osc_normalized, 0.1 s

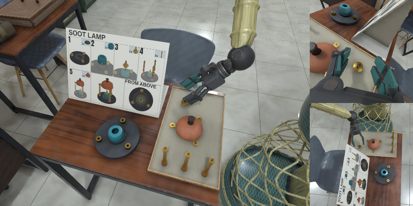R 590 76 84, 61 34 -72, 49 -87 0, 68. Camera 472 605 671, 28 -56 -78, -90 -44 -1

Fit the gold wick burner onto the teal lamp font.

[0.015, 0.009, -0.046, -0.007, 0.000, 0.000, 0.28]
